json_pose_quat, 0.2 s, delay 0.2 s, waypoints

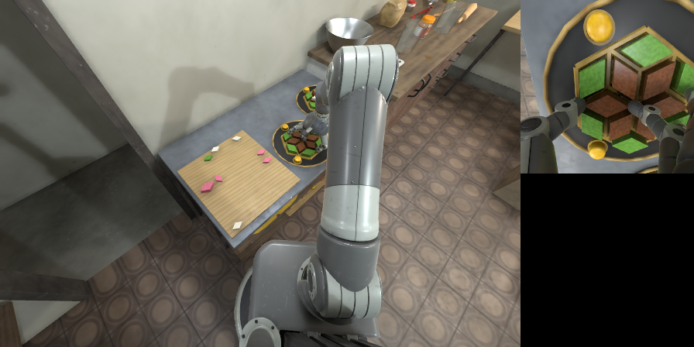R 667 -34 36, 2 2 -100, 70 71 3, 63, tips 0 -44 175, 30 113 165, 0 42 178, -30 114 166. Camera 9 161 784, 53 4 -84, 7 -100 0
{"arm": {"position": [0.667, -0.034, 0.036], "rotation": [0.006, 0.378, 0.926, 0.011], "gripper": 0.063, "thumb": [0.000, -0.044, 0.175], "index": [0.030, 0.113, 0.165], "middle": [0.000, 0.042, 0.178], "ring": [-0.030, 0.114, 0.166]}}

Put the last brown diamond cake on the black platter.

{"arm": {"position": [0.667, -0.034, 0.040], "gripper": 0.066, "thumb": [0.000, -0.047, 0.176], "index": [0.030, 0.112, 0.165], "middle": [0.000, 0.044, 0.178], "ring": [-0.030, 0.115, 0.165]}}
